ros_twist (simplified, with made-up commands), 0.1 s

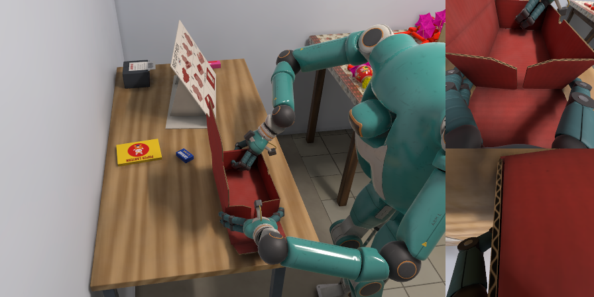R 508 -139 23, 67 2 -74, -1 100 2, 5, tips 0 -12 128, 12 9 129, -12 10 129. L 488 89 24, 4 -89 -45, -100 -4 0, 126, tips 0 89 137, 12 -88 138, -12 -85 140. Base. Camera 674 890 915, -10 -78 -62, -99 13 0

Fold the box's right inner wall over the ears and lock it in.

right_twist: {linear: {x: 0.000, y: 0.003, z: 0.016}, angular: {x: 0.00, y: 0.00, z: 0.00}}
right_gripper: {position: 0.000}
right_thumb: {thumb_x: 0.000, thumb_y: 0.000, thumb_z: 0.000}
right_index: {index_x: 0.000, index_y: 0.000, index_z: 0.000}
right_middle: {middle_x: 0.000, middle_y: 0.000, middle_z: 0.000}
left_twist: {linear: {x: 0.006, y: -0.010, z: -0.003}, angular: {x: -0.01, y: -0.04, z: -0.08}}
left_gripper: {position: 0.126}
left_thumb: {thumb_x: 0.000, thumb_y: 0.000, thumb_z: 0.000}
left_index: {index_x: 0.000, index_y: -0.006, index_z: -0.012}
left_middle: {middle_x: 0.000, middle_y: 0.000, middle_z: 0.000}
cmd_vel: {linear: {x: 0.000, y: 0.000}, angular: {z: 0.00}}
